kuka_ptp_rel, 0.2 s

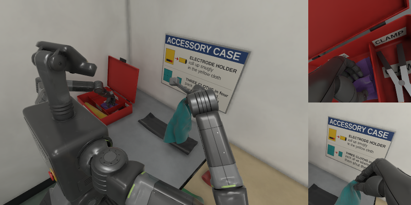R joints 86 78 -41 126 90 -65 53, 411 -231 1223, 29 50 -82, 92 7 37, 0, tips 15 45 125, 21 54 127, 4 49 126, -13 47 122, -28 49 109. L joints 52 80 -64 106 55 -57 52, 446 443 842, -10 -3 -99, -95 -28 10, 32, tips 15 -23 124, 21 -71 125, 4 -71 125, -13 -71 121, -28 -73 109. Torso joints 276. Base. Camera -92 -469 1559, 64 54 -55, 67 -74 5

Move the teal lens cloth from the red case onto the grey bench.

L: PTP_REL {A1 0.56, A2 0.27, A3 0.47, A4 0.29, A5 0.77, A6 -0.81, A7 -0.53}
L: GRIP(34.9)
L: SET_thumb({thumb_x 0.0, thumb_y 1.2, thumb_z 0.0})
L: SET_index({index_x 0.0, index_y -1.0, index_z 0.0})
L: SET_middle({middle_x 0.0, middle_y -1.3, middle_z 0.0})
L: SET_ring({ring_x 0.0, ring_y -1.0, ring_z 0.0})
L: SET_little({little_x 0.0, little_y -1.3, little_z 0.0})
